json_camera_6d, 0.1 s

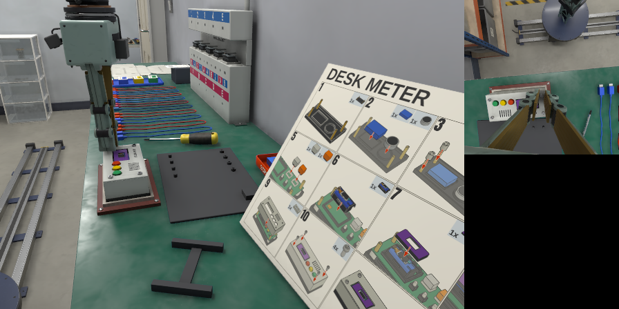R -268 -34 742, -1 92 40, -10 -39 91, 15. Base. Camera 346, 1 -92 -40
{"arm": {"position": [-0.268, -0.034, 0.742], "rotation": [-0.995, 0.027, -0.096, -0.099, -0.395, 0.913], "gripper": 0.015}, "base": [0.000, 0.000, 0.000]}

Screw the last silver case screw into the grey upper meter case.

{"arm": {"position": [-0.268, -0.034, 0.742], "rotation": [-0.979, 0.069, -0.191, -0.202, -0.390, 0.898], "gripper": 0.015}, "base": [0.000, 0.000, 0.000]}
